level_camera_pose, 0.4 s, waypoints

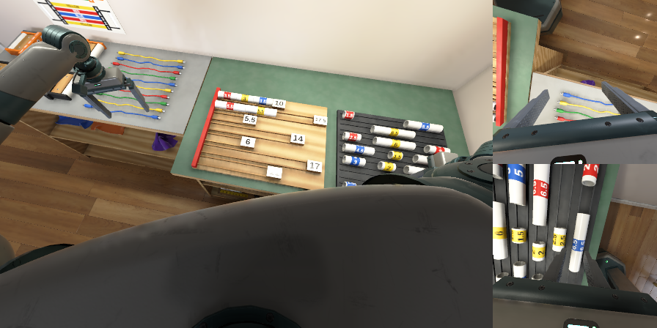R 560 649 172, 0 100 0, -18 0 -98, 42. L -446 585 456, 0 100 0, -98 0 -21, 128. Base. Head -12 68. Camera 1533, 0 93 38, 100 0 0
R640662293500600500482500402042 L388646364500600500402500479128 B500500500 E500500

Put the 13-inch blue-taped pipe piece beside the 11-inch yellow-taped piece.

R644664290500600500482500402042 E501500
